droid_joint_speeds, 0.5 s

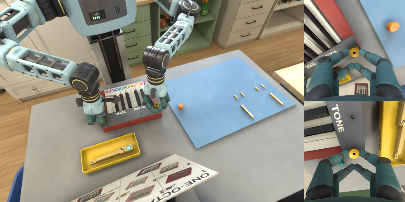R joints 95 41 -106 94 -90 82 -108, 496 -203 69, -3 -10 -99, 94 -34 0, 18, tips 18 -17 130, 19 17 130, -19 6 127, -19 -6 127. L joints 76 15 -80 73 -108 83 106, 555 19 70, 12 -10 -99, 66 75 0, 18, tips 18 17 130, 19 -18 131, -19 -5 127, -19 6 127. Torso joints 700. Base. Camera 922 -153 630, -57 24 -79, 45 89 -5

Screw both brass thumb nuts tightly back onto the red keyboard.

[0.00, 0.01, 0.01, -0.03, 0.22, -0.07, 2.14, 0.97, 0.002, 0.001, -0.002, 0.000, 0.000, 0.000, 0.000, 0.000, 0.000, 0.000, 0.000, 0.000, 0.05, -0.09, -0.02, -0.24, 0.34, 0.15, -2.37, 0.97, 0.000, 0.000, 0.000, 0.000, 0.000, 0.000, 0.000, 0.000, 0.000, 0.000, 0.000, 0.000, -0.002, 0.000, 0.000, 0.000]
